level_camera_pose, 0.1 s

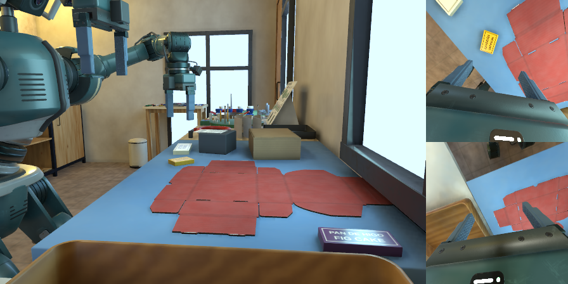R -196 -33 615, 0 100 0, 22 0 97, 105. L -102 87 989, -1 100 1, 62 1 -78, 101. Base. Camera 250, 0 17 99, 100 1 0
R451492404500600500522500597105 L475522497499600501562501422101 B500500500

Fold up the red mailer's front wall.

R458497406500600500550500586100 L472524488500600501576501435065
